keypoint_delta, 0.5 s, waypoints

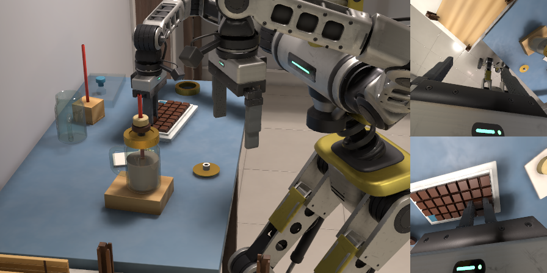R -137 721 1527, 0 100 -1, -31 -1 -95, 20. L 47 466 958, 0 100 0, -38 0 92, 110. Base. Camera 762, 0 45 89, 100 0 0

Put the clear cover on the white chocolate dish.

R500491500507500519494500481 B499500500
